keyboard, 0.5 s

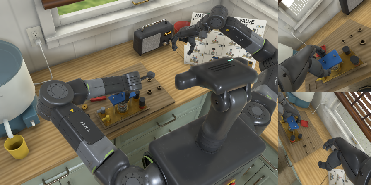R 228 692 865, 1 100 1, -88 0 48, 52, tips 15 13 124, 24 80 125, 6 81 125, -10 40 66, -22 39 60. L -38 857 723, 0 100 0, 52 0 -85, 52, tips 15 -14 124, 24 -80 125, 7 -81 125, -10 -40 66, -21 -39 59. Base. Camera 994, 3 75 66, 100 -5 0

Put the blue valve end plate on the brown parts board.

L> x17 thumb 1 -6 -1 index -1 -1 0 middle -1 -1 -1 ring 0 0 -3 little 0 0 -3
